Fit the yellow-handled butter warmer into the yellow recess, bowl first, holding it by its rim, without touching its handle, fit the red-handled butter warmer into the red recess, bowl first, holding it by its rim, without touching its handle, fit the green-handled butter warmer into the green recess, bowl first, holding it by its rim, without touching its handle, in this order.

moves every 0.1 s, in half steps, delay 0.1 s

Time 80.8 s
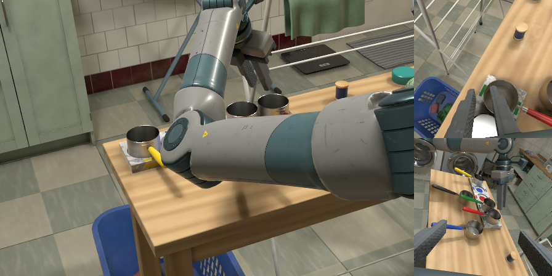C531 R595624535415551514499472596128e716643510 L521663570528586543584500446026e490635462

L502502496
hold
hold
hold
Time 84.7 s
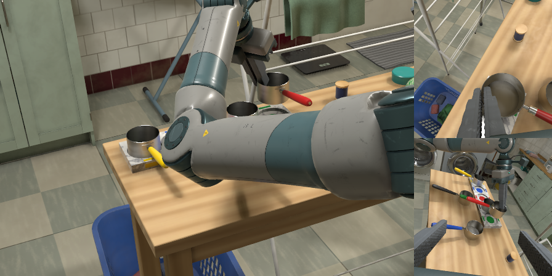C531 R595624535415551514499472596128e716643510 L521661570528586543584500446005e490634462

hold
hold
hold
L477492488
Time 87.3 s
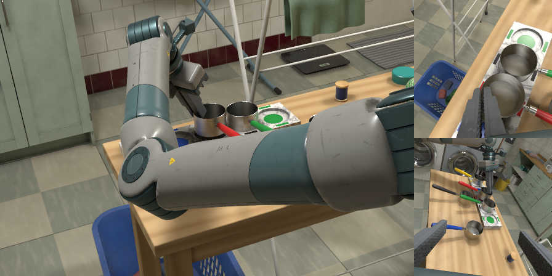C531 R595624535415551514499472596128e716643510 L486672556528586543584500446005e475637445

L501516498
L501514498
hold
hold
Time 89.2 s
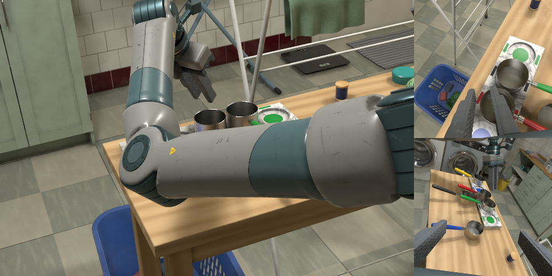C531 R595624535415551514499472596128e716643510 L491661558528585544584500446026e476632449

L566526523
L539526512
hold
hold
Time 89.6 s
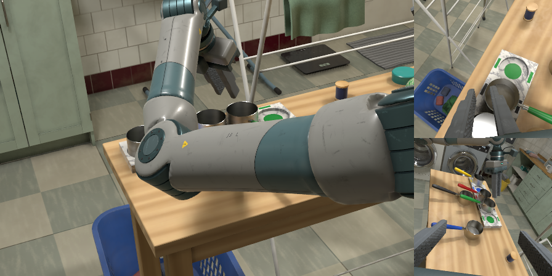C531 R595624535415551514499472596128e716643510 L503664563528586543584500446026e481634453

hold
hold
L501522498
L501546498
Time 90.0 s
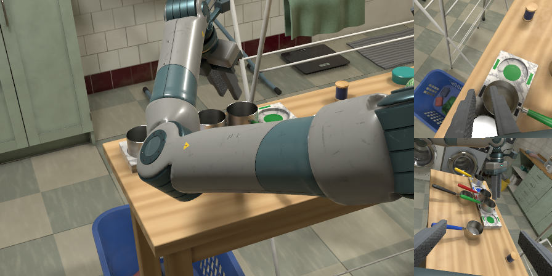C531 R595624535415551514499472596128e716643510 L503665563528585544584500446026e481635453

L499560497
L499556497
L499540497
L501524498
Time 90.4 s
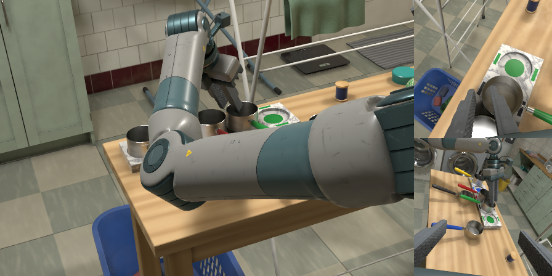C531 R595624535415551514499472596128e716643510 L503674563528586543584500445026e482639452

L501512498
hold
hold
L501498498501500498474
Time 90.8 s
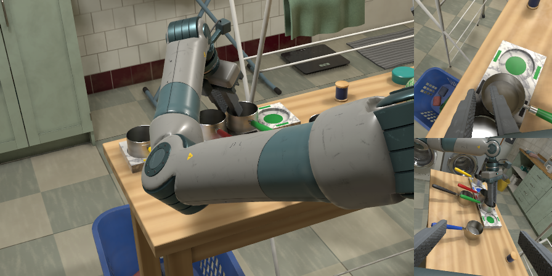C531 R595624535415551514499472596128e716643510 L503675563528586543584500446026e483639451

hold
hold
hold
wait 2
L500478496e503496508
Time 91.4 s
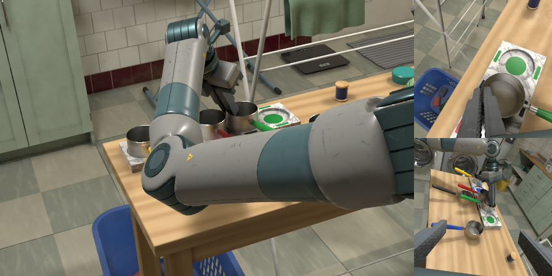C531 R595624535415551514499472596128e716643510 L503675563529585544584500446005e483639451

L500456496
L501440498
L501438498
L502454496500500500500
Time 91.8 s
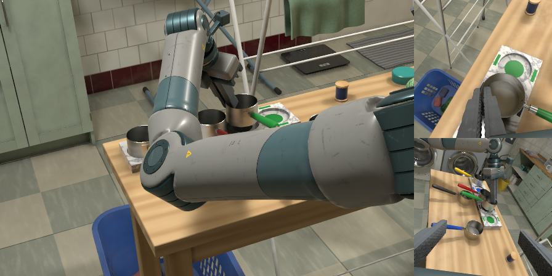C531 R595624535415551514499472596128e716643510 L503668563529585544584500446005e482637452

L499472497
L499488497
hold
hold
L520498504
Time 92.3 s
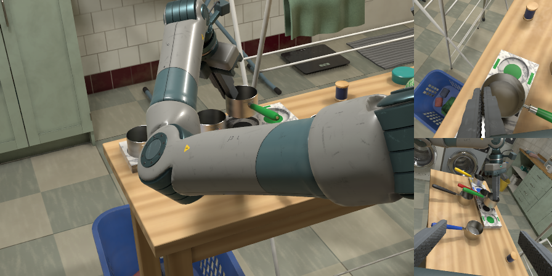C531 R595624535415551514499472596128e716643510 L503665563529585544584500446005e481636453

L540498512
L566498523
L579498528
L581506529
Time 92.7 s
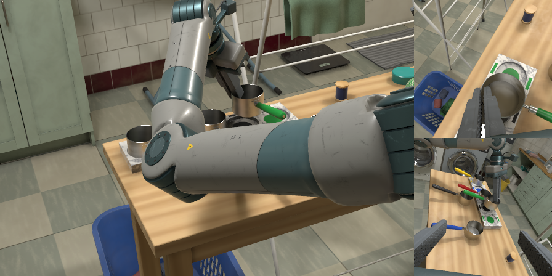C531 R595624535415551514499472596128e716643510 L510666566529585544584500446005e485636457

L572514525
L547524517e535518519
L527528507
L508522501
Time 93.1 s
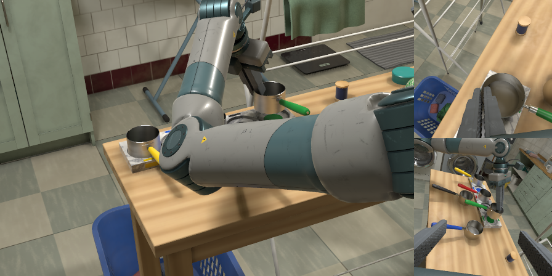C531 R595624535415551514499472596128e716643510 L520668570528585544584500446005e491638460

hold
hold
hold
hold
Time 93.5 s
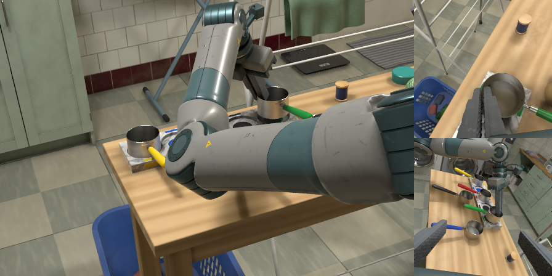C531 R595624535415551514499472596128e716643510 L521671571529585544584500446005e491639460

L502504496
L502510496
L502516496
L499516497
L499516497
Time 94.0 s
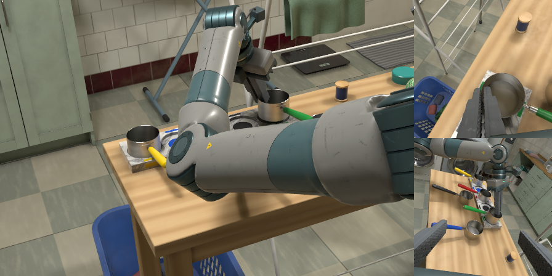C531 R595624535415551514499472596128e716643510 L521673571529585544584500446005e491640460

L499516497
L500512496
hold
hold
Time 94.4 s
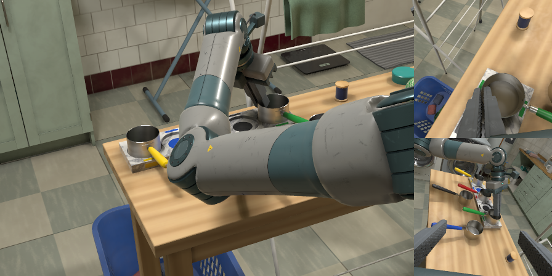C531 R595624535415551514499472596128e716643510 L521675570529585544584500446005e492641459

L499502497500500500521
hold
hold
hold
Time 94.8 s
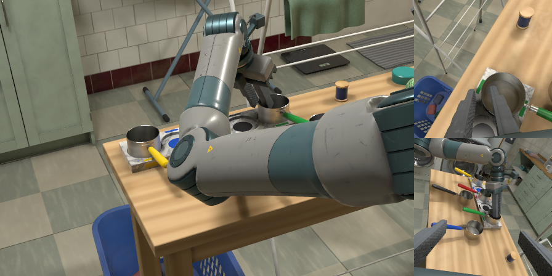C531 R595624535415551514499472596128e716643510 L521676570529585544584500446026e492641459

L501492498
L501466498
L500436496
L500402489
L502382479500500500535
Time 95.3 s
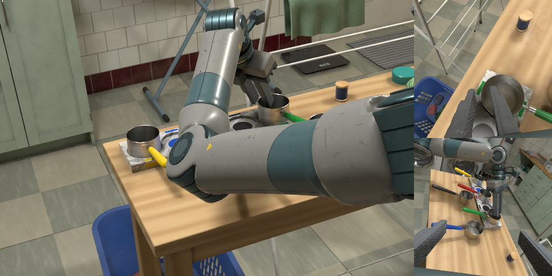C531 R595624535415551514499472596128e716643510 L521672571529585544584500446026e491640460

L509376458e478458506
L511382437500500500540e473470493
L514400415500500500540
L515416405500500500540
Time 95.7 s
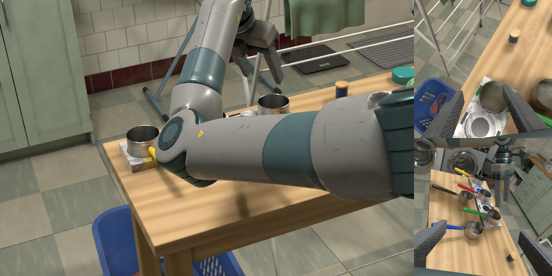C531 R595624535415551514499472596128e716643510 L522652564528585544584500446083e486633459

L515438407498502499530
L513456421
L509474446
hold
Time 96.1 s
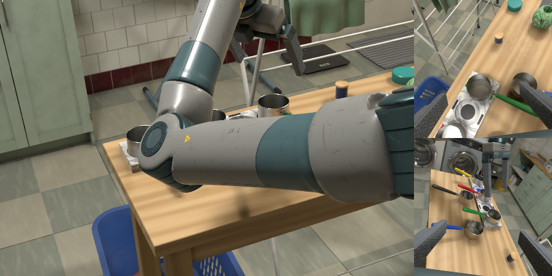C531 R595624535415551514499472596128e716643510 L525642552528585545584501446128e481632455

hold
hold
hold
hold
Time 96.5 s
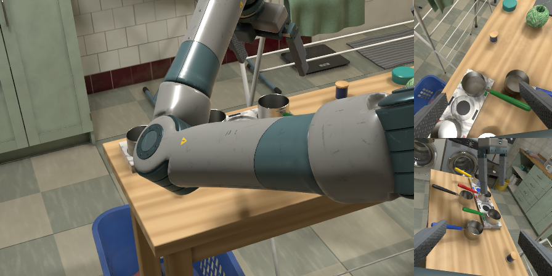C531 R595624535415551514499472596128e716643510 L525641548529585544584500445128e480632454

hold
hold
hold
hold
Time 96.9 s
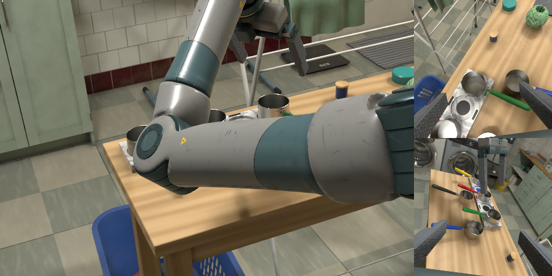C531 R595624535415551514499472596128e716643510 L525641548529585544584500445128e480632454

hold
hold
hold
hold
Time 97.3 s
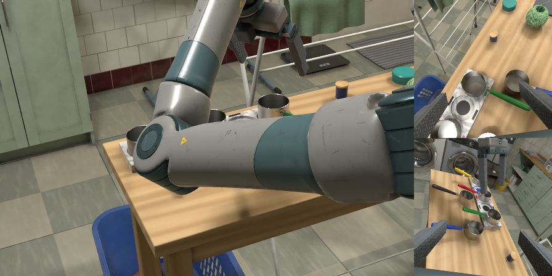C531 R595624535415551514499472596128e716643510 L525641548529585544584500445128e480632454

done
